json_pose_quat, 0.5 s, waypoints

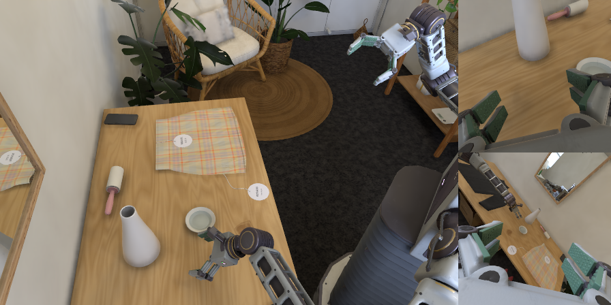R 456 -102 526, 41 80 -43, 89 -23 40, 112. L 617 499 87, 68 29 -68, 46 -89 8, 112. Camera 252 843 1070, 41 -56 -72, -80 -60 1
{"right": {"position": [0.456, -0.102, 0.526], "rotation": [0.168, -0.601, -0.596, -0.505], "gripper": 0.112}, "left": {"position": [0.617, 0.499, 0.087], "rotation": [0.060, -0.886, -0.232, -0.398], "gripper": 0.112}}

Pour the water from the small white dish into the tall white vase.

{"right": {"rotation": [0.169, -0.600, -0.596, -0.506]}, "left": {"position": [0.644, 0.444, 0.077], "rotation": [0.076, -0.883, -0.214, -0.411]}}
